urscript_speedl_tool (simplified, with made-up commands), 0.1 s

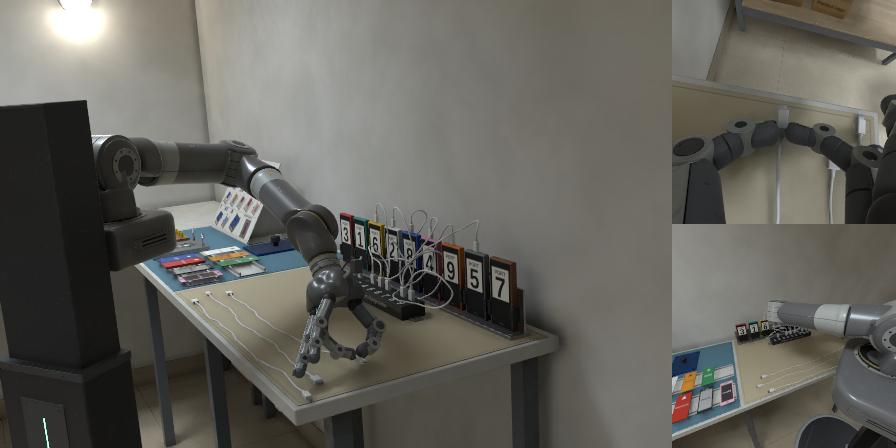R 2 497 1256, 26 74 -63, -85 -14 -51, 4, tips 0 -16 159, 30 105 171, 0 11 161, -30 107 171. Base. Camera 537, -1 19 98, 100 7 0

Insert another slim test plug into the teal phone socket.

speedl(in_tool([0.002, 0.001, -0.007, 0.00, 0.00, 0.00]), a=5)
rq_move(255)
set_thumb([0.000, 0.000, 0.000])
set_index([0.000, -0.020, 0.003])
set_middle([0.000, 0.000, 0.000])
set_ring([0.000, 0.000, 0.000])
set_base([0.000, 0.000, 0.00])
